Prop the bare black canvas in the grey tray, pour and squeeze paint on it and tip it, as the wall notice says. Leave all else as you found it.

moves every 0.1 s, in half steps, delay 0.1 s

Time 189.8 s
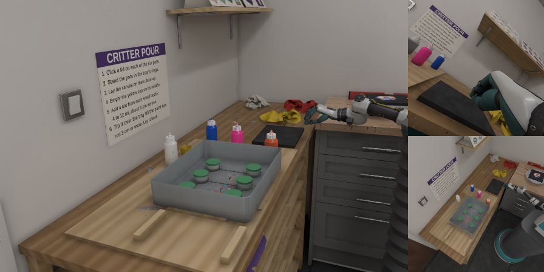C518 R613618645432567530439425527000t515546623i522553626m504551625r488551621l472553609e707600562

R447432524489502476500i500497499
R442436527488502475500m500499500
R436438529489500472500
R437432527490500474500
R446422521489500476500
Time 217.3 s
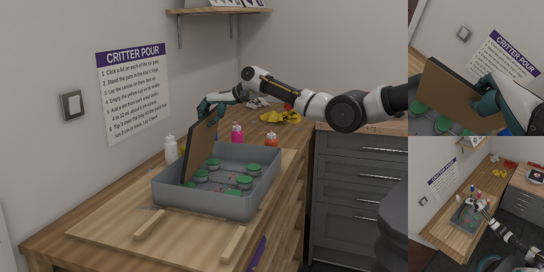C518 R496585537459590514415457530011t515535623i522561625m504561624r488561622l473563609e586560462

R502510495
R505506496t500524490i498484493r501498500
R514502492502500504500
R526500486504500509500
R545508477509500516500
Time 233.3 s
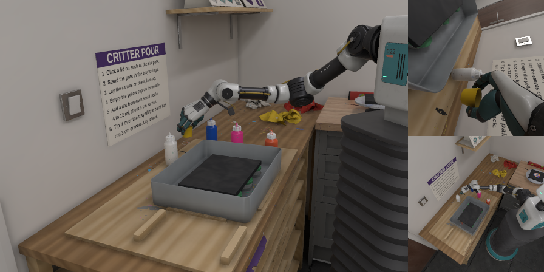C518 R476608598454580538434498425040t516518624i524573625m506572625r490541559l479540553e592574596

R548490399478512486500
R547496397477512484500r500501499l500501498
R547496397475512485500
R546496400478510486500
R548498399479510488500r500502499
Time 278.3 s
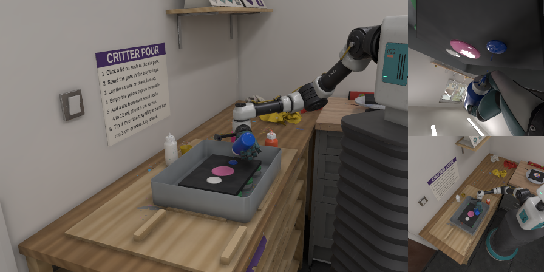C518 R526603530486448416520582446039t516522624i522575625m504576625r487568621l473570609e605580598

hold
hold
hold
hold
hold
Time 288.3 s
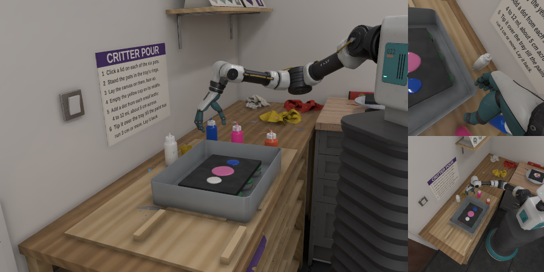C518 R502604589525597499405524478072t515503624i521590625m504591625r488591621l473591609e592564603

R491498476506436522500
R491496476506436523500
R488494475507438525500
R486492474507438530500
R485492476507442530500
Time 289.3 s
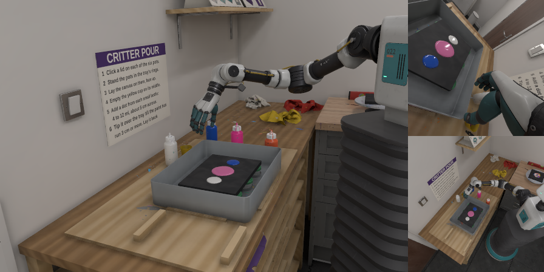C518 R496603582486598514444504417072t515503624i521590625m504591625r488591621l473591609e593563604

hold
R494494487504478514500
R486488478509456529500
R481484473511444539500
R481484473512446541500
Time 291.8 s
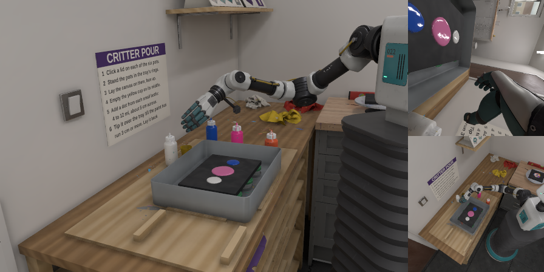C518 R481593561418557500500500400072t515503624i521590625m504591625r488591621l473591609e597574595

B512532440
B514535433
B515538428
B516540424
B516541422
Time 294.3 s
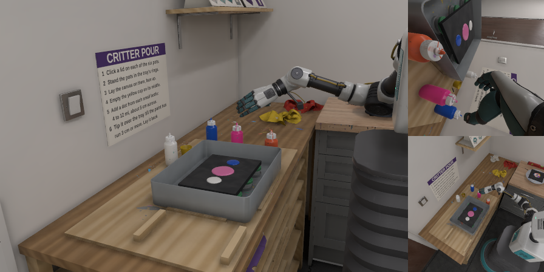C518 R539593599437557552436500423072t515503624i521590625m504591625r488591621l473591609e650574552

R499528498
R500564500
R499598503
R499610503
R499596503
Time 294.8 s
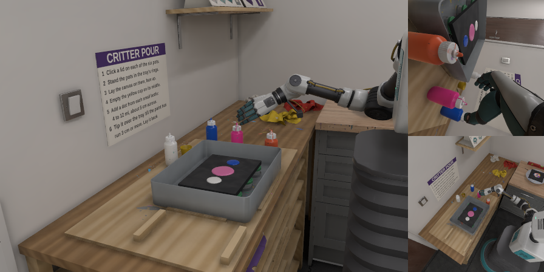C518 R539607599437557552436500423072t515503624i521590625m504591625r488591621l473591609e647581546

R500568500
R499532498
R501510497
hold
hold
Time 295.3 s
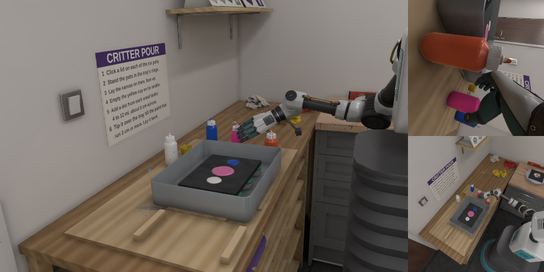C518 R539620600437557552436500423072t515503624i521590625m504591625r488591621l473591609e644584544

hold
hold
R483512512
R465528525
R455540532
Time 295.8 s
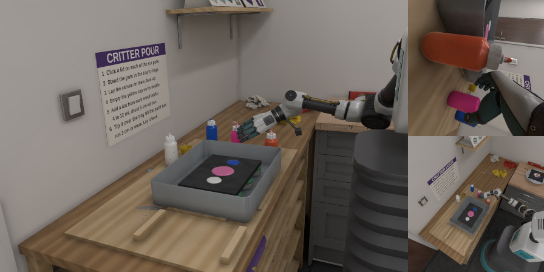C518 R538621601437557552436500423072t515503624i521590625m504591625r488591621l473591609e643584544

R458538528
R468530521
R478518514t500506500i500493500m500494500r500493500l500495501
R492506506t500512500i500487500m500488500r500487500l500488501
Rt500512500i500487500m500488500r500487500
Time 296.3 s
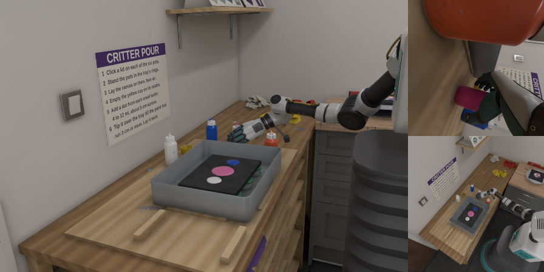C518 R528630608437557552436500423067t515506624i521587625m504588625r488588621l473587610e623582543

Rt500511500i500488500m500488500r500488500
R501496497t500505500i500489500m500488500r500489500l499494499
Rt500501500i500499500m500501500r500497500l500497499
Rt500508499i500498499m500503499
Rt501516498i500497499m500503499
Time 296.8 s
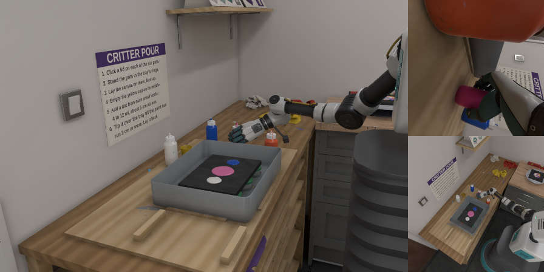C518 R528630608437557552436500423047t515513625i521575626m504575626r488572621l473575609e622582543

R501492497i500495499m500499499
R502472495t501515498i499489499m500495500r500496500l500497500
R502450490i499487498m500494499l500496500
R502424475497500497500i499486498
R501412453491498495500t500515497m500495499r500499500l500498500
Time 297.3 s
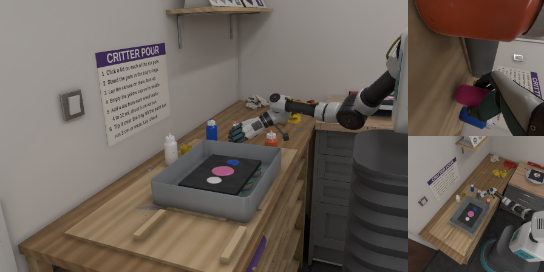C518 R528625608437558552436500423043t516518624i521576626m504575625r488571621l473573609e627583543

R500402434489496494500r500499500
R501402416483496492500
R502416398478494490500
R500436385474492488500
R501460377469490486500
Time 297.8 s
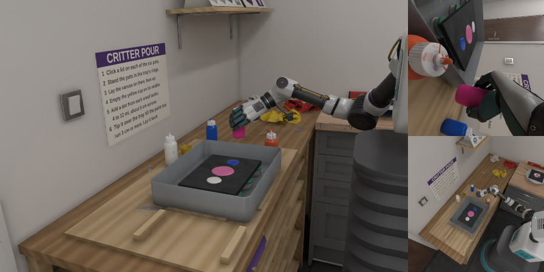C518 R529605591439567543438495421042t516517624i521575626m504574625r488571621l473572609e634584544

R499478373466490483500
R498488371465490481500
R497492369466490483500
R499494368466490483500
R501496368463490482500
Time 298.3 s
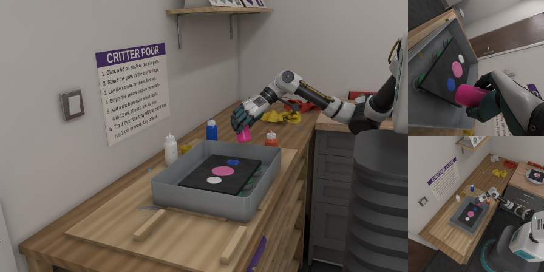C518 R529600559448584518443482420042t516517624i521575626m504574625r488571621l473572609e632590537

R500494370463490482500
R500494370466490483500
R498494371468490484500t499516497i500489498m500497500
R498496371469490486500
R500496370472492487500
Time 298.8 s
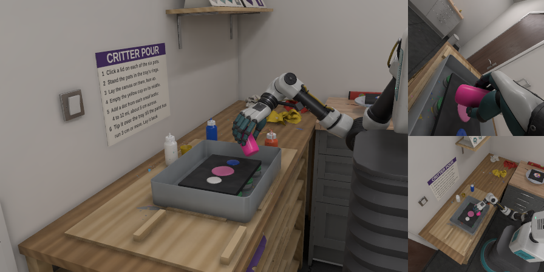C518 R530600522463592485446465424043t515517624i521575626m504574625r488571622l473572609e621600517

R501498377474494486500
R499502412466496478500
R497506455455498470500
R496510491448500462500
R494512505445500461500
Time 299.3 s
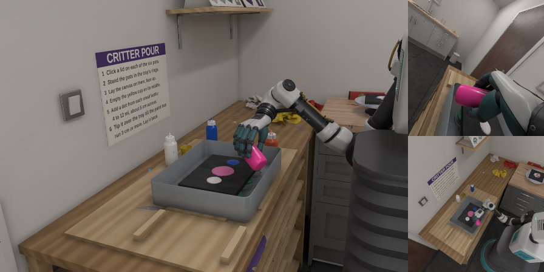C518 R530601499479589460442455432042t515517624i521575625m504574625r488571622l473572609e616602504

R494514507445500461500
R495514504446500463500
R496514502448500464500
R496514502448502464500
R499516503448502464500
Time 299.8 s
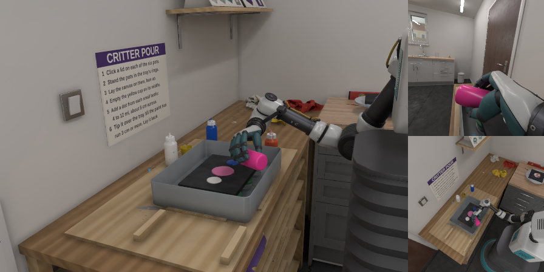C518 R530605500505563423426450455042t515517624i521575625m504574625r488571622l472572609e614599514

R499516503451500465500
R498512501463500473500
R499506498474500481500
R501500497487500491500
hold
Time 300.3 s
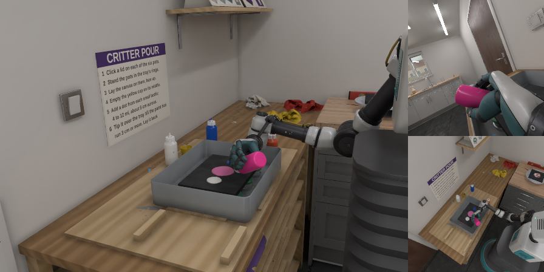C518 R530607500517527405413458472042t514517624i521575625m504574625r488571622l472572609e611597516

hold
hold
Rt502516497m501497499
hold
R503498497
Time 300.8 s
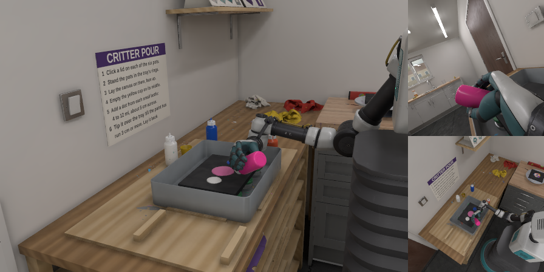C518 R530607500517525405413459473042t515517624i521575625m504574625r488571622l472572609e611597516

hold
hold
hold
Rt502520497i499487498m500496499r500498500l500499500
Rt503533491i499480496m500492498r500496499l500498500
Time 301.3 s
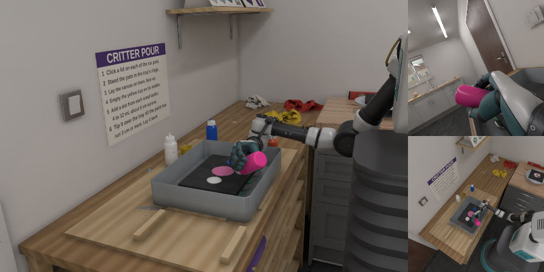C518 R530608500517525405413459473042t515517624i521575625m504574625r488571622l472572609e612597516

Rt504541486i499476493m500490497r500495499
Rt504541486i499475493m500489497l500497500
Rt504542484i500473492m500488496
Rt504541485r501496499l501497500
Rr501496499
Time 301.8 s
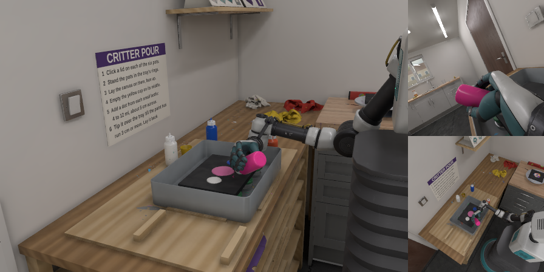C518 R530608500517525405413459473040t516519624i520574625m504573625r487569621l472570609e612597516

hold
hold
hold
hold
hold
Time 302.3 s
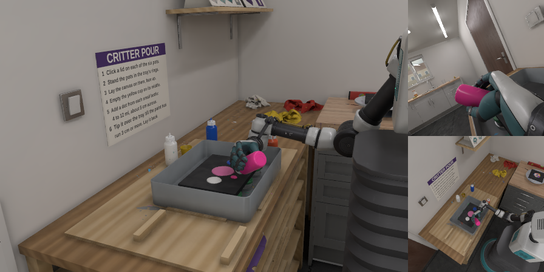C518 R530608500517525405413459473039t516519624i522574626m504573625r488569621l472569609e611597516

hold
hold
hold
hold
hold
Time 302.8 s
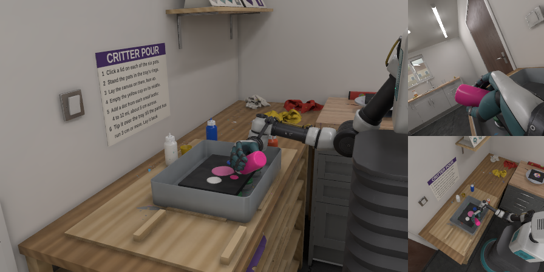C518 R530608500517525405413459473039t516519624i522574626m504573625r488569621l472569609e612597516

hold
hold
hold
Rt502541485m501489497l501498500
hold
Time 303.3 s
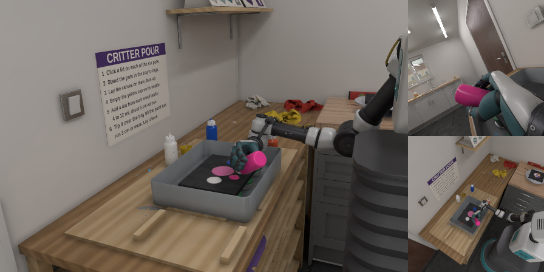C518 R530608500517525405413459473039t516519624i522574626m504573625r488569621l472569609e612597516

hold
hold
hold
hold
hold
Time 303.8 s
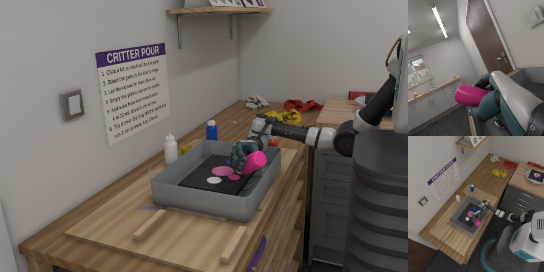C518 R530608500517525405413459473039t516519624i522574626m504573625r488569621l473569609e611597516

hold
hold
hold
hold
hold
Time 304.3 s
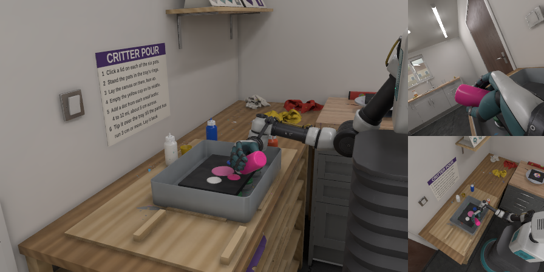C518 R530608500517525405413459473039t516519624i522574626m504573625r488569621l473569609e612597516

hold
hold
Rt501538486i498476493m500490497
Rt500532491i499480495m500492498r500497499l501499500
Rt499528493i499482496m500493499r500498500
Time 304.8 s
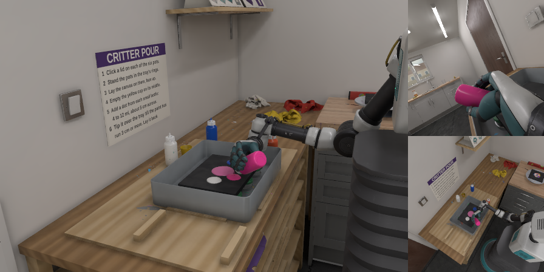C518 R530608500517525405413459473039t516519624i521574626m504573625r488569621l473569609e611597516

Rt499524495i500484497m500494499
Rt499522495i500485497r500499500l501499500
Rt500522496m500495499l501500500
Rt501521496i500487497m500496499
Rt501520496
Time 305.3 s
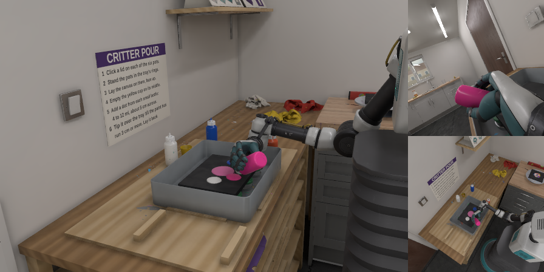C518 R530608500517525405413459473041t514517625i521574626m504573625r487569622l473570609e612597516

Rt501520496i499488497l500500499
Ri499489498
Rt501519497m500497499
hold
Rt502518497
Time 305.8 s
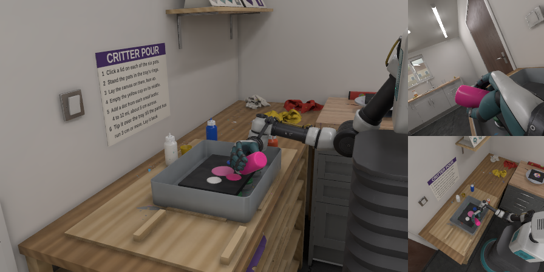C518 R530608500517525405413459473042t514517625i520574625m504573625r487569622l473571609e611597516

hold
hold
Rl500500501
hold
R501494497506500504500
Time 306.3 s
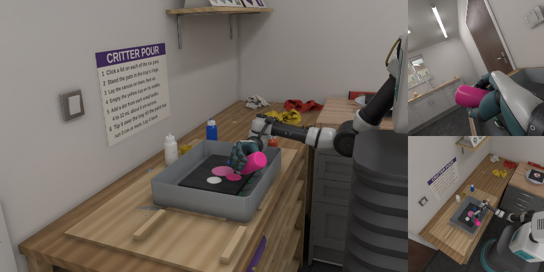C518 R530608500517525405413459473042t514516625i520574625m504573625r487569622l473571609e611597516

R501488497519500513500
R503482497532500523500
R504478494545500532500
R506478493552500538500
R505476491556500540500
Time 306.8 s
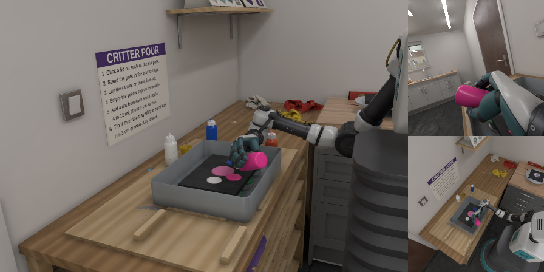C518 R530606500512546412419454464042t514516625i520574625m504573625r487569622l472571610e613598515

R505476491555500539500
R505476491555500539500
R505478491555500539500
R506480489556498540500
R507480506554500537500
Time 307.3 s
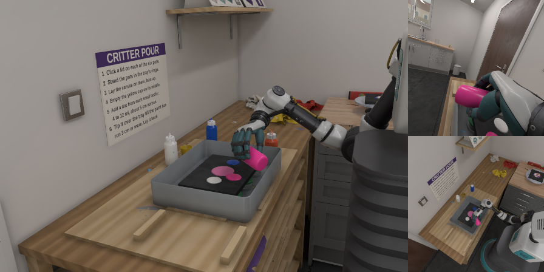C518 R530602500487584448437452439042t515516625i520574626m504573625r487569622l473571610e616602507

R505480540551502534500
R504482580546504527500
R503486611535506519500
R501488627527506516500
R499488632526506514500
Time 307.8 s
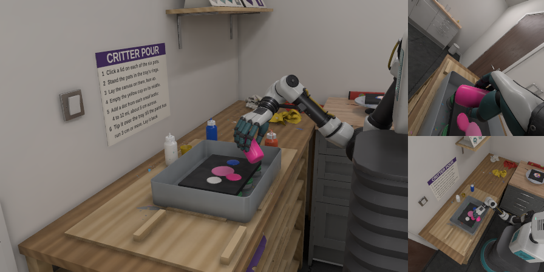C518 R530599514465592481446464424042t515517625i520574626m504573625r487569622l473571610e620601513

R500490630528508513500
R499490628531510514500
R503492626533510518500
R503494626538510520500
R503496631540512521500
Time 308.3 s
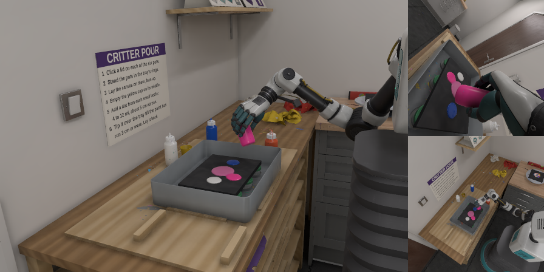C518 R529598553451587509444477420042t515517625i520574626m504573625r487569622l473571610e631589538

R502498629543512522500
R502506629540512521500
R502522624538512520500
R501542616534510517500
R499570604528508513500
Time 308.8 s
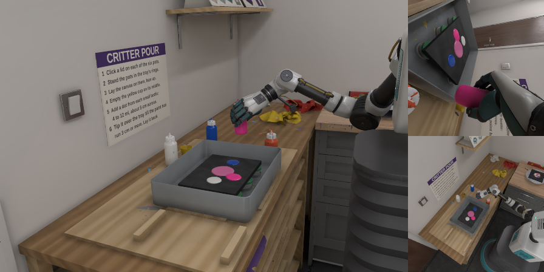C518 R529599584440570538440492421042t515517625i521574626m504573625r487569622l473571610e635584544

R499588589519506509500
R499598571511504506500
R499592551509502505500
R500578529
R500556509
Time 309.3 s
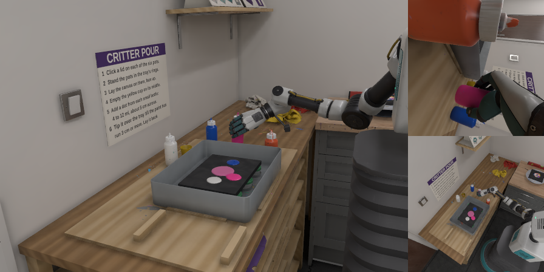C518 R529623608437558552437500423042t515517625i521574626m504573625r487569622l473571610e626582544

R502534499
R502520495t500510499i500493499m500498500r500499500
Rt500501500i500499500m500499500r500499500
Rt500498500i500502500m500502500r500502500l500502500
Rt500496500i500504500m500504500r500504500l500505500
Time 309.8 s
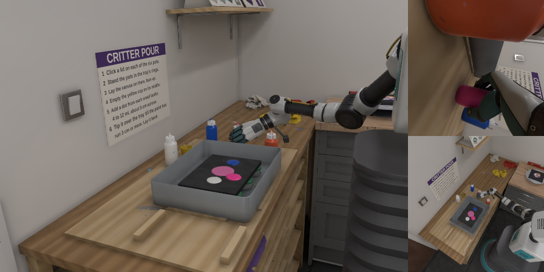C518 R528630608437557552437500423043t515516625i521575626m504574625r487569622l473571610e623582543

Rt500492500i500510500m500510500r500515500l500514500
Rt500484499i500517499m500517500r500522500l500519499
Rt500489500i500513500
hold
Rl500503499
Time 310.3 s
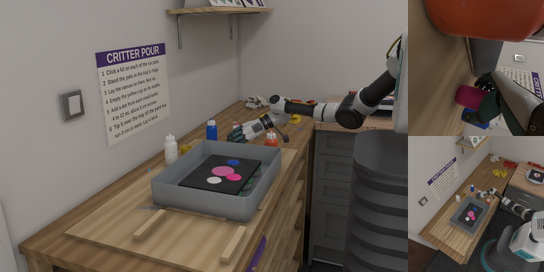C518 R529630608437557552437500423073t515502624i521591625m504589625r487589622l472590609e623582543

Rt500501500
R500496496
hold
hold
hold
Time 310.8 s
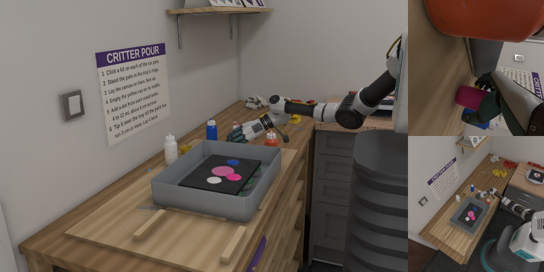C518 R528630608437558552437500423075t515502625i521592626m504592625r487592622l472593608e623582543

hold
hold
R503494497
hold
hold
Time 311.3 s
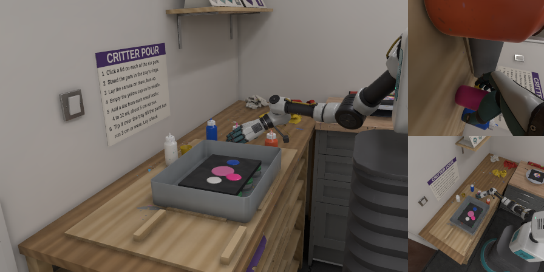C518 R528630608437558552437500423075t515502625i521592626m504592625r487592622l472593608e623582543

hold
R514480487
R527466477
R538454467
R541450464
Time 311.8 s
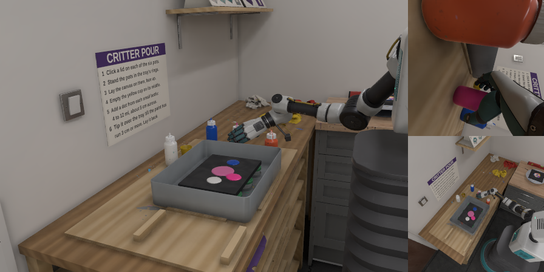C518 R532626606437558552436500423075t515502625i521592626m504592625r487592622l472593608e633584543

R537450465
R531458471498502501500i500502500r500498500l500499500
R522472481486506498500t500504500i500499500m500498500
R517486488471510494500t500501500i500498500
R515492493456516490500t500505500i500498500
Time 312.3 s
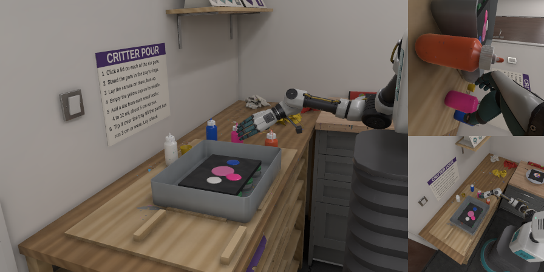C518 R540617599438560551435498424075t515502625i521593626m504592625r487591622l472592608e646583544

R519496493446520487500t500499500i500499500
R522494494440522488500
R524494495439522486500
R524494495439522486500t500499500
R524496495439522486500
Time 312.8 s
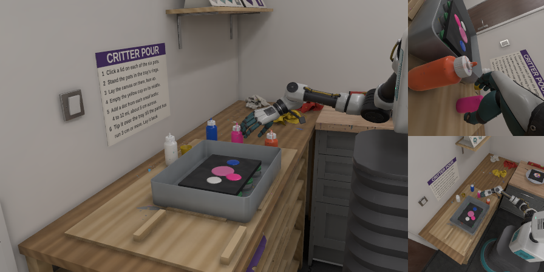C518 R546618597454586523421472446072t515503625i521591626m504590625r487591622l472592608e645578549

R523498494439522486500
R524498495439522486500
R524498495439522486500
R526498495439522486500
R526500495439522486500
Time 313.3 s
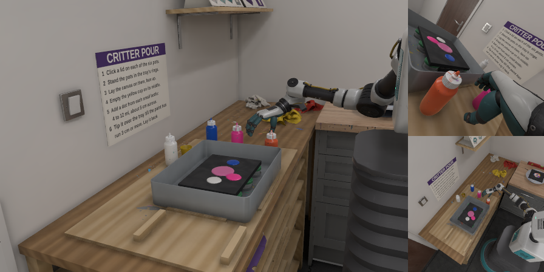C518 R552618595465592486410462477072t515503625i521591626m504590625r487591622l472592608e643575552

R526500495439522486500
R526502495439522486500
R525502493439522486500
R527504492439522486500
R527504492439522486500
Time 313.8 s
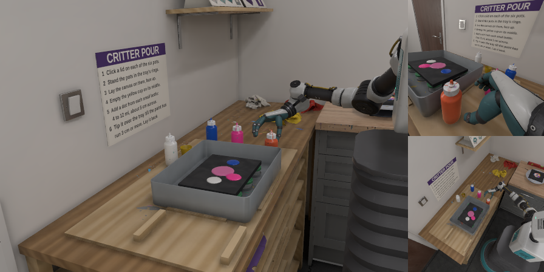C518 R558619593468578445405471514072t515503625i521591626m504590625r487591622l472592608e640573554

R527506492441522485500
R526504490444520488500
R521502493456516491500
R516500492470510492500
R508498494485506496500
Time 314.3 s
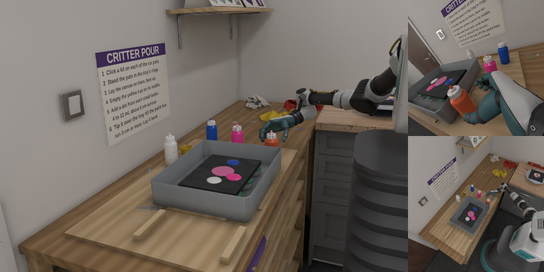C518 R564620591463548420408495539072t515503625i521591626m504590625r487591622l472592608e639572554

R504496494495502498500
hold
hold
hold
hold
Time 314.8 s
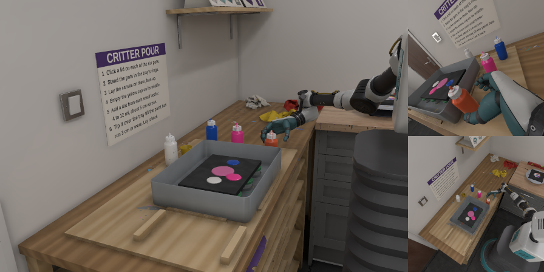C518 R565620591462542418409500542072t515503625i521591626m504590625r487591622l472592608e639572554

hold
R499496494
hold
hold
hold
